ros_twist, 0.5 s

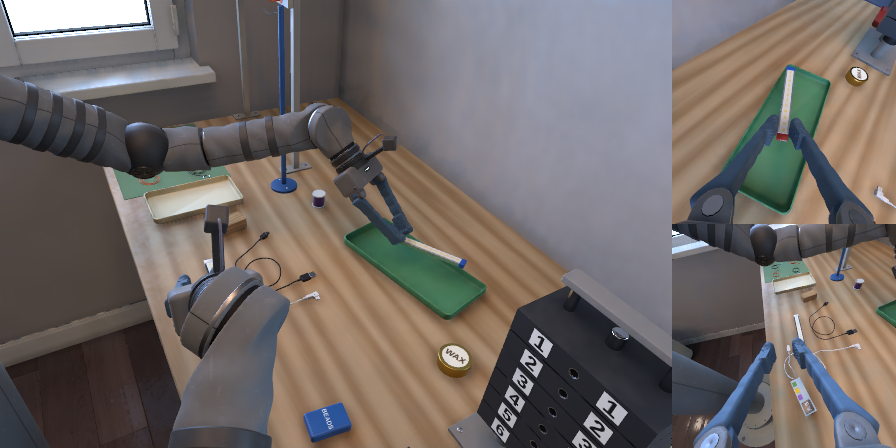R 340 -48 169, 5 83 -55, 100 -6 0, 27. L 741 42 64, 37 -62 -69, -86 -50 0, 17. Camera 253 -548 643, 40 69 -60, 88 -47 5

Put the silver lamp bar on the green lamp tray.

right_twist: {linear: {x: 0.000, y: 0.000, z: 0.000}, angular: {x: 0.00, y: 0.00, z: 0.00}}
right_gripper: {position: 0.027}
left_twist: {linear: {x: -0.013, y: 0.008, z: -0.066}, angular: {x: 0.01, y: 0.02, z: 0.00}}
left_gripper: {position: 0.000}
